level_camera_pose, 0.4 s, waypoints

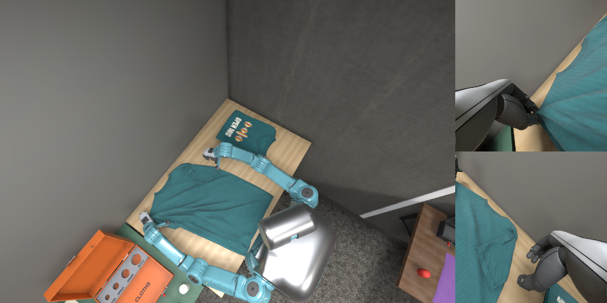R -110 1195 500, 7 100 -5, -85 9 53, 37, tips 15 21 124, 21 73 125, 5 73 125. L -479 1343 201, -15 98 14, 71 21 -68, 0, tips 15 -37 125, 22 -52 126, 4 -49 126. Base. Camera 1385, -2 91 42, 100 2 0
R473799375507600495415509553037t500500500i500500500m500500500 L380836300485598514571521432000t500500500i500500500m500500500 B500500500

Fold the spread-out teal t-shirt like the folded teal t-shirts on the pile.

R473799375507600496415508553037 L380839301488599512571517432000t506455474i496530483m502517490
